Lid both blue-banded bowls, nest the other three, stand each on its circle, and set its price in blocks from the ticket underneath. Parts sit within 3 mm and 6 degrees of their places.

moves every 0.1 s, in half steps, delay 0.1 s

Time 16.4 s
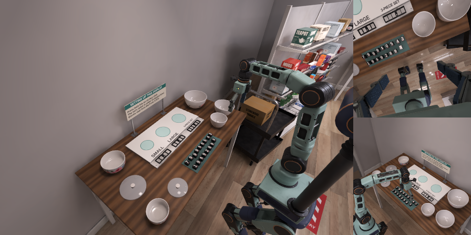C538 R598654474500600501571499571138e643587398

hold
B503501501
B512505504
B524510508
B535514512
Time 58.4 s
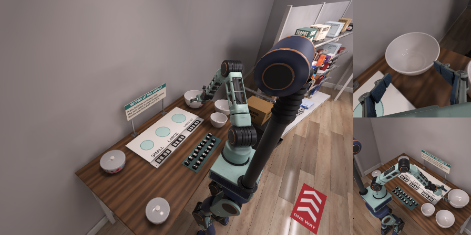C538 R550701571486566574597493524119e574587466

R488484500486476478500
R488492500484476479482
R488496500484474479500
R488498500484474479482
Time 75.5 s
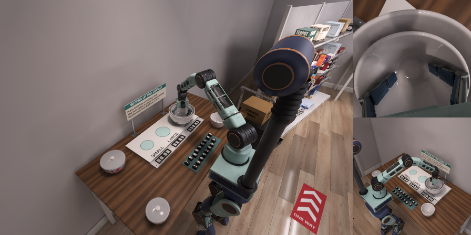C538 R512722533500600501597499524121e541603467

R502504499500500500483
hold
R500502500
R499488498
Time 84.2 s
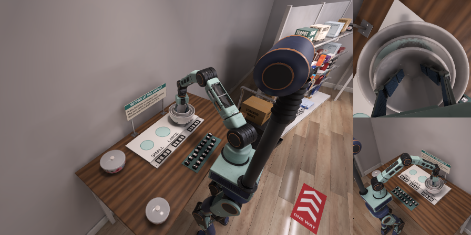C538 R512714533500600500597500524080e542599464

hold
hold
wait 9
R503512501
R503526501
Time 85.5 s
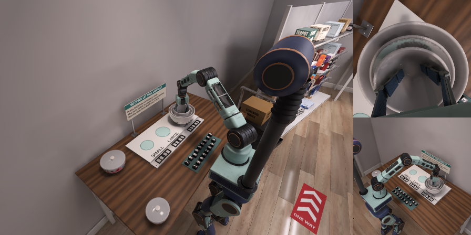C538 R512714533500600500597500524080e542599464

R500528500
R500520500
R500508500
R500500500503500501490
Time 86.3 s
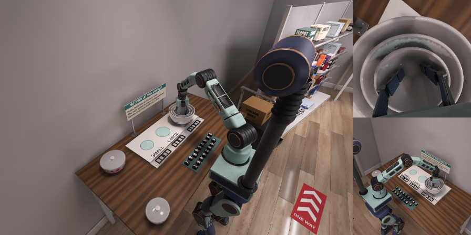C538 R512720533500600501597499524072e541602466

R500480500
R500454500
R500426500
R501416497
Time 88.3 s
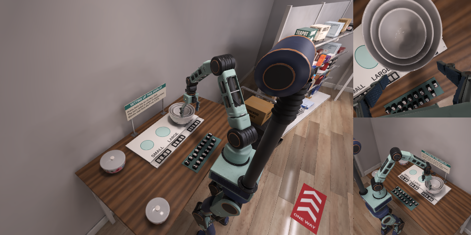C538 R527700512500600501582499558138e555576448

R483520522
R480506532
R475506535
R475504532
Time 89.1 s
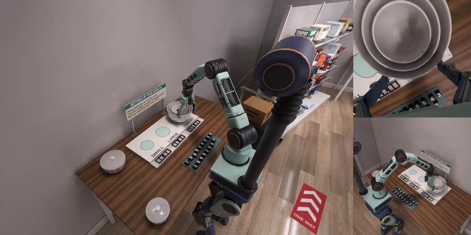C538 R522706519501600501581499558138e551584455

R489502512
R488502515
R490502511
R492502510
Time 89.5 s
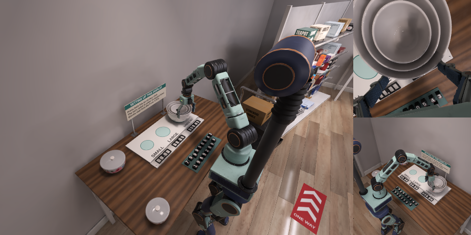C538 R521706521501600501581499558138e550585456

hold
hold
hold
R500478486
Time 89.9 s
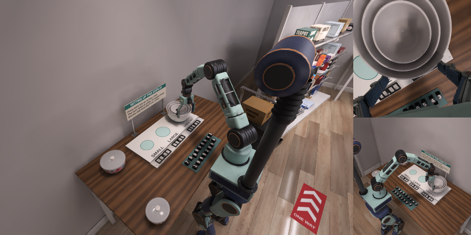C538 R520706521501600501581499558138e550585456

R499456465501496502500
R475448442503490505500
R447454432505486508500
R430472426505484508500
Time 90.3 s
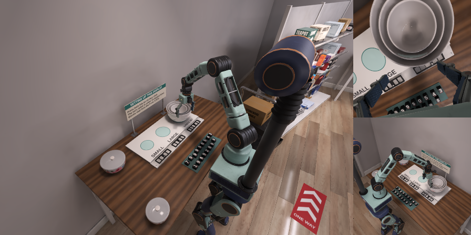C538 R517697512497600503578500562138e552578449

R427488421505482511500
R427504421505482511500
R425514422505482511500
R424520420505482511500
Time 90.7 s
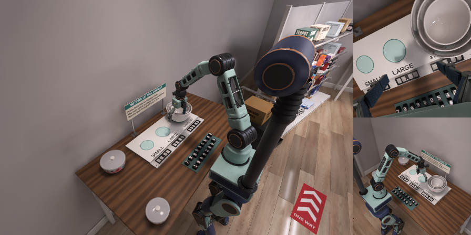C538 R501695495489599507569503572138e552572438

R424520420505482511500
R424518420506480513500
R428518423506482513500
R427520421506482513500
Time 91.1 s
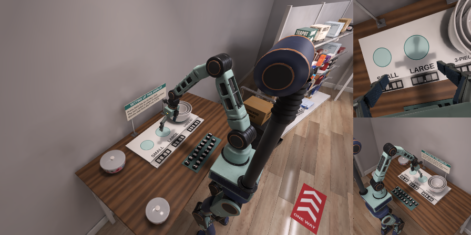C538 R484700477479597509558505582138e548571433

R427522421506482510500
R425520422506482510500
R424520420506482513500
R427520421506482513500
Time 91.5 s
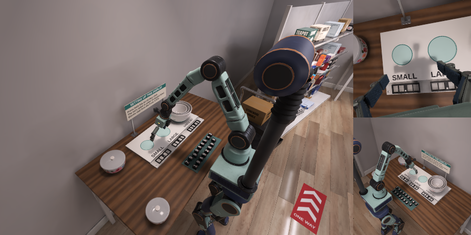C538 R467704459470595510545505589138e541572428

R427520421506480513500
R424520420505480511500
R425520422506482510500
R427520421507482512500
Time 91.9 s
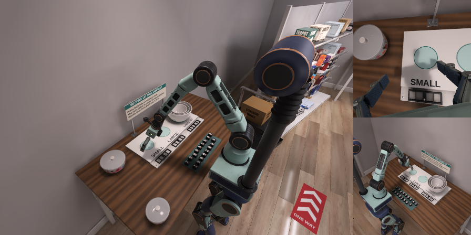C538 R451709442461591509532504595138e532576422

R425520419506482513500
R425520422506482513500
R426520424506482513500
R441516436506484510500
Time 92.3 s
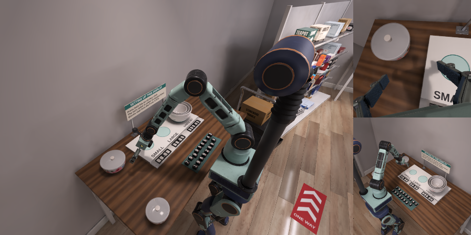C538 R434713424451587507518502598138e521582412

R455512451504488507500
R476506473500494504500
R493502493499498503500
hold
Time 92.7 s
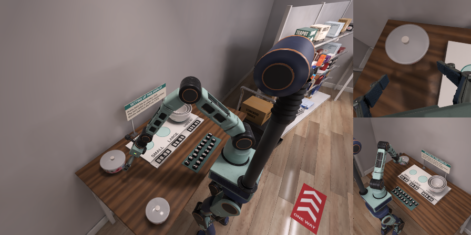C538 R426716415447585506511500599138e516587405

R501500502
R497504499501500502500
R483522503501500513500
R468546506502500525500
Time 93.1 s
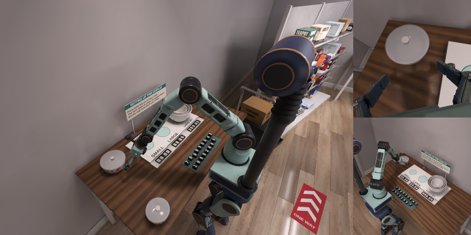C538 R425716415445583506510500599138e515587405

R458562508504500533500
R452564507504500536500
R449550506504498528500
R449530509503498519500
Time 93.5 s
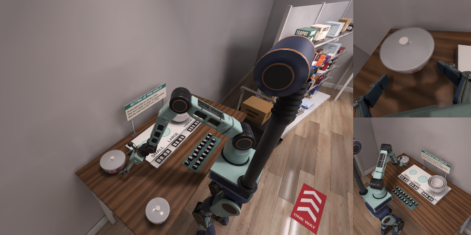C538 R416729416428569507510500599138e506600407

R452514507502500511500
R460504504
R478500502
hold
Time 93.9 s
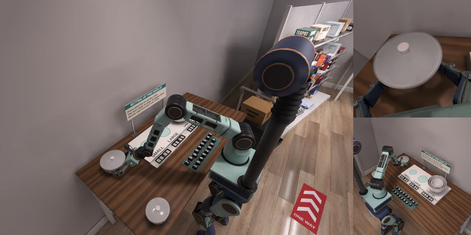C538 R406732417423564508510500600138e501610407

R500500500
R500500500500500500493
hold
hold
hold
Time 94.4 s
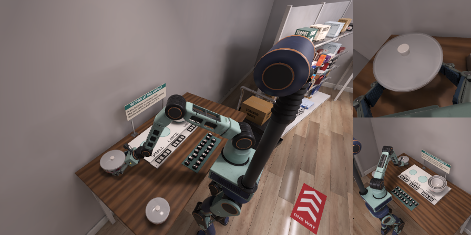C538 R406732417423564508510500600134e500610407

hold
hold
R489486502501500513500
R478470502502500525500
R469460503503500531500
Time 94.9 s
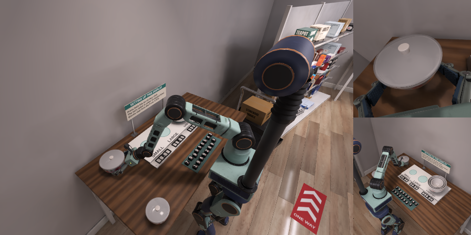C538 R404730418420559508510500600134e500611407

R462460503505500535500
R460464504504500533500
R464470504503500527500
R478480502501500516500
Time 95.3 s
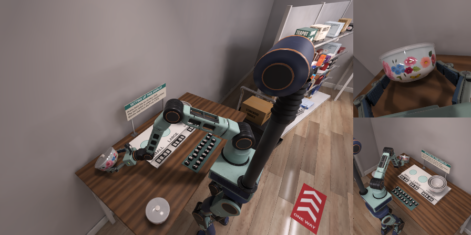C538 R396722418408538509510500600134e498616407

hold
hold
hold
R518514498500500488500
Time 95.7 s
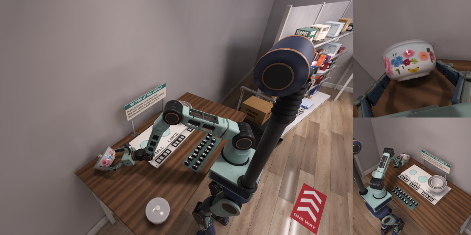C538 R394721418406534509510500600133e497618408

R536528496498500475500
R545538496496500467500
R538538497495500465500
R531534497497500469500
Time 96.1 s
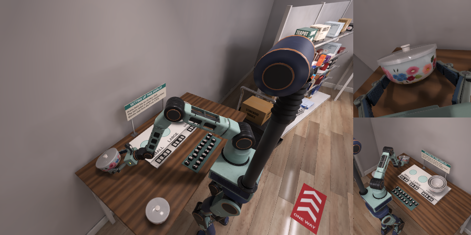C538 R402727418414551508510500600133e499613408

R524528497498500475500
R512514497498500485500
R504504500498500494505
R500500500
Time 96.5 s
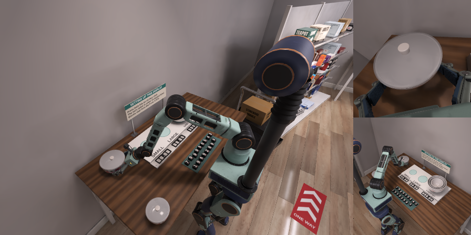C538 R406731417423564508510500600133e500610408

R500502500
hold
hold
hold
R525484498
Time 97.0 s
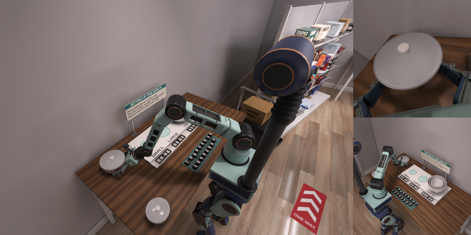C538 R406732417423564508510500600138e500610408

R547464496500500500497
R543436497499500498500
R526418496498500494481
R505412497496500486500
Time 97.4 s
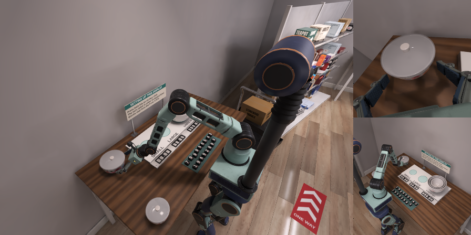C538 R413724417424564507510500600135e505601408

R487418499493502478469
R475442502492506472500
R473466498492512469471
R473478498494518471500
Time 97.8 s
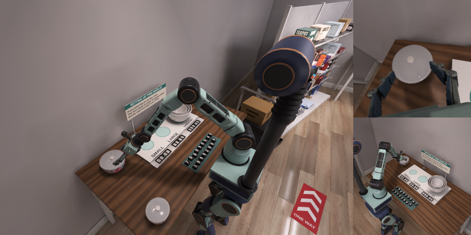C538 R412707417434575506512503599099e514589407

R477482498495522473479
R480484498496524474500
R480486498495526477479
R483486499493528478500
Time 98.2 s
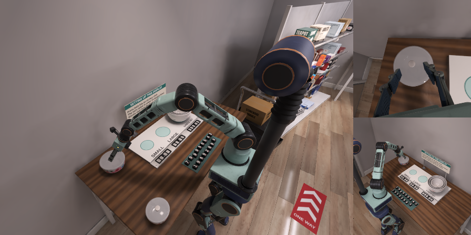C538 R406702416455589512531503595066e509595396

R486490500494528480486
R488500500497524483500
R492514498499518487500
R496512500498510494500
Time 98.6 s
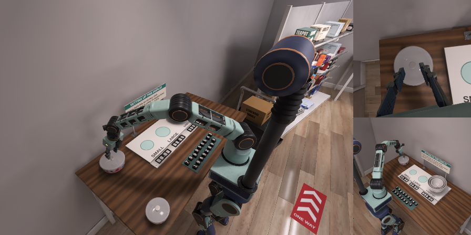C538 R403701416470594515548501588048e504602393

hold
hold
hold
R492520503
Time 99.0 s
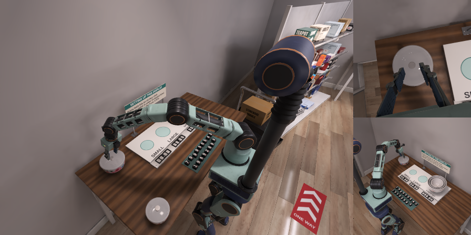C538 R403702416473595516552500586048e502606393

R487540506
R486546509
R490536506500500500466
R495522503
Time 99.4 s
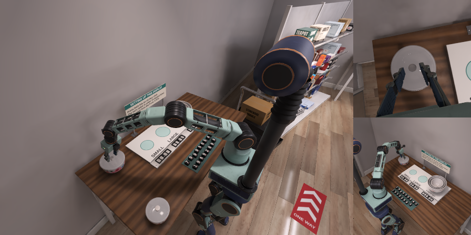C538 R400709417473595516552500586048e500611394

R498510501
hold
R500502500
hold
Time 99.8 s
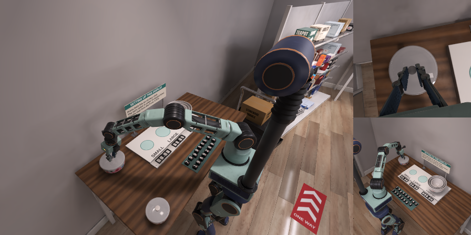C538 R400712418473595516552500586024e499613395

hold
R503474505
R512450516500498500500
R533444538501496502500
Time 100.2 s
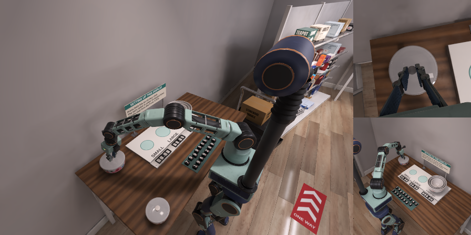C538 R400711418474595516552500586023e499612395

R559458560500494500500
R568474571499494498500
R571482571499494498500
R573490575500494500500
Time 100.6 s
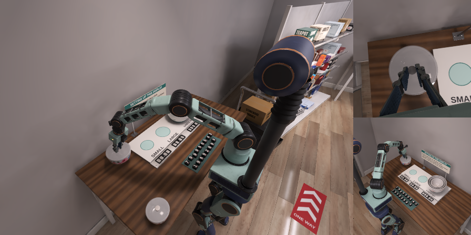C538 R411702430472595515548500588023e507598401

R571490571500494500500
R574492576501494497500
R573494575501494497500
R573496575500494500500
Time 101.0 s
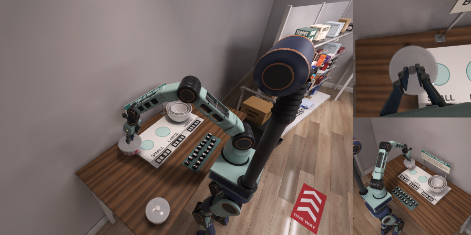C538 R426700446472595514543500590023e516587410

R574496572500494500500
R575496573501492497500
R571496571499492498500
R569496572500494500500
